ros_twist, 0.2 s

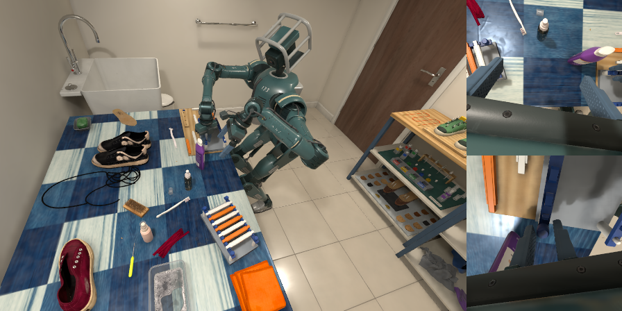R 440 113 824, -1 0 -100, -92 -40 0, 26. L 428 369 1015, 50 -8 -86, -18 -98 -1, 110. Base. Camera 622 1001 1594, -27 -67 -69, -96 28 10

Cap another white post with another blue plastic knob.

right_twist: {linear: {x: -0.004, y: -0.017, z: 0.124}, angular: {x: 0.02, y: 0.01, z: 0.02}}
right_gripper: {position: 0.026}
left_twist: {linear: {x: 0.000, y: 0.000, z: 0.000}, angular: {x: 0.00, y: 0.00, z: 0.00}}
left_gripper: {position: 0.110}
cmd_vel: {linear: {x: 0.000, y: 0.000}, angular: {z: 0.00}}
